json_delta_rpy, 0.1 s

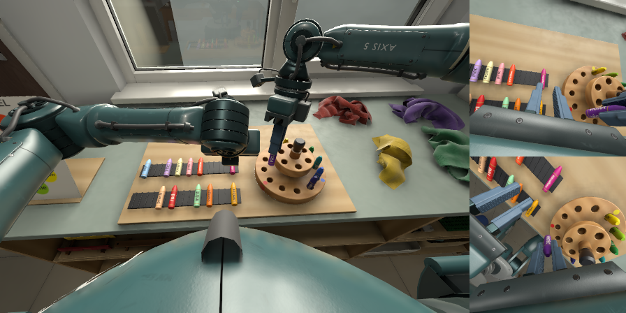R 395 -115 171, -28 13 -95, 78 -55 -31, 14. L 414 -17 142, 56 -7 -83, -9 -100 3, 21. Base. Head -3 49. Camera 107 -4 469, 66 -3 -75, -5 -100 0

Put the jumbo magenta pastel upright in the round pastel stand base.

{"right": {"position": {"x": -6.3, "y": -8.5, "z": -2.8}, "rotation": {"roll": -1.1, "pitch": -1.4, "yaw": -3.5}, "grip": 0.08}, "left": {"position": {"x": 4.2, "y": 0.7, "z": -6.7}, "rotation": {"roll": 0.3, "pitch": 3.8, "yaw": 0.5}}}
